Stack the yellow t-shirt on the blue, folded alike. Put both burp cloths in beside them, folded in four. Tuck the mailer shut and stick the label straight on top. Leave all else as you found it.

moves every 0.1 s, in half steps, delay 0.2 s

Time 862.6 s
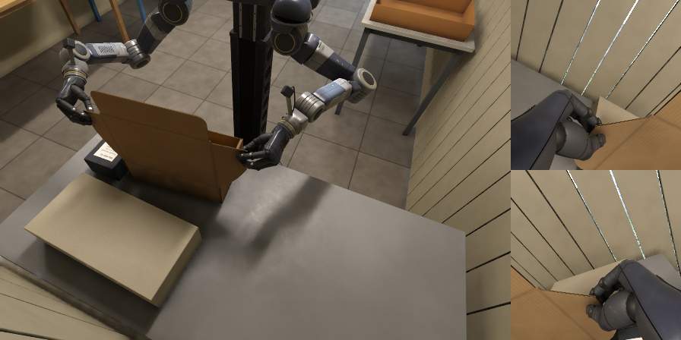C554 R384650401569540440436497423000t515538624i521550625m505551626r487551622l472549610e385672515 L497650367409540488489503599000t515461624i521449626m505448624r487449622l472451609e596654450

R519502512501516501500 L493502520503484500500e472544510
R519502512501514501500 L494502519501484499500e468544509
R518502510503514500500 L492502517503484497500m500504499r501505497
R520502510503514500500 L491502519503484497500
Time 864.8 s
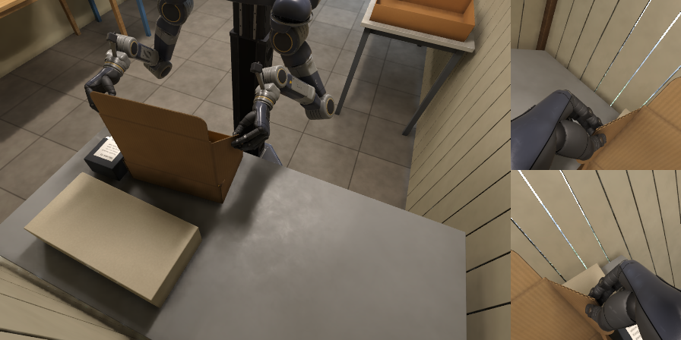C554 R395650408536545418409498458000t516538624i521551626m505550625r487548621l472549610e404685516 L492650379425544451447502584000t516461624i521447626m504449625r488452620l472451609e567682451

R523504502503512500500 L484502515501490499500
R523502502504512501500t501521491i498487494m500493496r501499500 L482502514501490499500
R521502500504510501500 L484504515503490497500
R516504501e497498492
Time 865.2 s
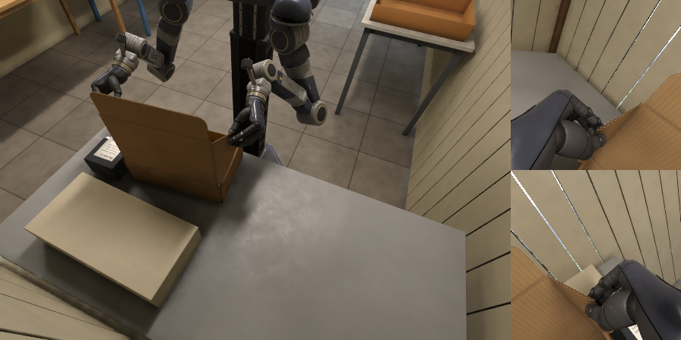C554 R398650408529545416406498467000t516538624i521552626m505550625r488547620l472549610e407686513 L490650381430545445439502579000t516461624i521447626m504449625r488452620l472451609e559685447

R507504501 L492502506503500500500
L495502503
Lt501480492
hold
